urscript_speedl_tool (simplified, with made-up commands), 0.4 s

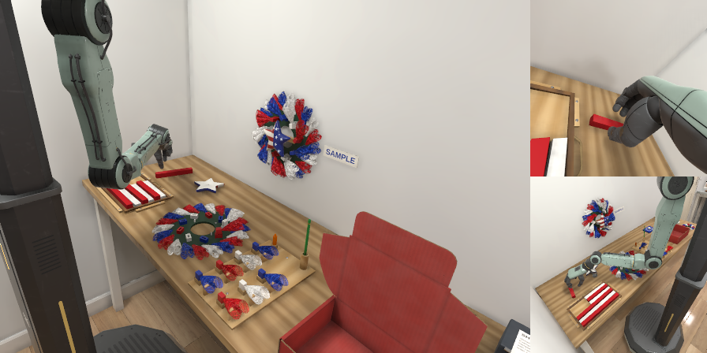R -443 584 1378, -3 96 27, -19 -27 94, 34, tips 19 30 148, 30 83 149, 8 83 150, -13 49 80. Camera 1479, 3 41 91, 100 -6 0

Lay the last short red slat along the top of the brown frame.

speedl(in_tool([-0.101, 0.082, 0.048, 0.06, 0.20, -0.58]), a=5)
rq_move(179)
set_thumb([0.000, 0.000, 0.000])
set_index([0.000, 0.000, 0.000])
set_middle([0.000, 0.000, 0.000])
set_ring([0.000, 0.000, 0.000])
